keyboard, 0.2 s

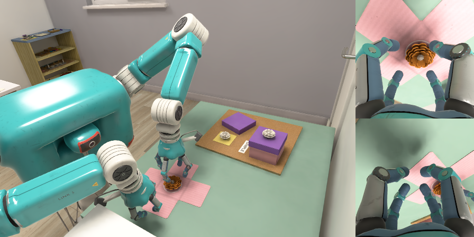R -133 533 425, 12 96 24, 43 -27 86, 28, tips 0 -21 123, 21 0 123, 0 21 123, -20 0 123. L -65 539 556, -2 100 -4, 89 0 -45, 62, tips 0 37 123, 38 0 123, 0 -38 123, -38 0 123. Base. Camera 589, -5 53 85, 100 10 0

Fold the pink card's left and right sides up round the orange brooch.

R> d3 f11 w8 L> d17 w35 k5 j3 x21 thumb 0 -4 0 index -3 0 0 middle 0 3 0 ring 3 0 0
